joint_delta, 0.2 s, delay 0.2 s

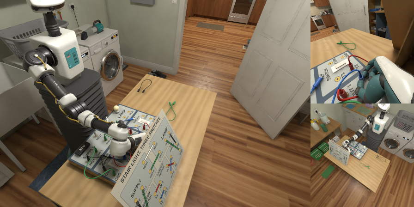R joints 52 11 51 62 -92 -20, 599 -149 47, -39 57 -72, 82 57 0, 1, tips 21 35 107, 18 58 109, 6 45 63, -10 43 56, -22 42 51. Torso joints 367. Base. Camera 902 -658 830, -29 68 -67, 91 41 3

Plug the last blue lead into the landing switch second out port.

R493501516504495509499t500521486i505479485m500500500r500500500l501499500 B500500500
